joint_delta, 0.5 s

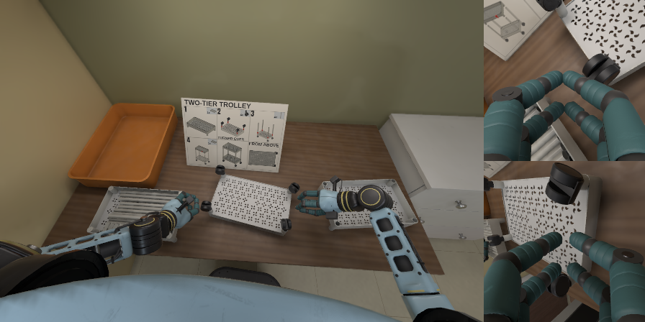R joints -8 27 -7 100 67 -74 101, 397 -164 111, 14 68 -72, -6 -72 -69, 6, tips 19 -10 131, 19 13 131, -19 10 131, -19 -11 132. L joints -23 63 -38 129 -19 -45 129, 345 220 115, 67 -13 -73, -55 -75 -37, 0, tips 19 5 132, 19 -9 132, -19 -8 131, -19 8 131. Torso joints 801. Base. Head 8 56. Camera 122 10 749, 55 8 -83, 14 -99 0

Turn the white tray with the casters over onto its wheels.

R531470469381505518439494t500508499i500491499m500491498r500509498 L674546483453988512368500t500496498i500507497m500505498r500494498
